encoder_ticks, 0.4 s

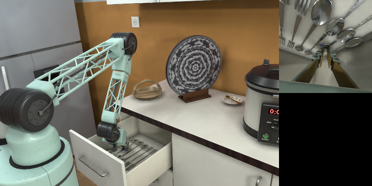R joints -16 78 138 -11 -78 -9, 616 234 31, 58 36 -73, -53 85 0, 17. Torso joints 227. Camera -210 -848 935, 63 68 -38, 71 -70 -8
1868,2932,3620,1919,1158,1940,17,227

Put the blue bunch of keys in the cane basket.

1867,2934,3618,1920,1158,1940,0,226
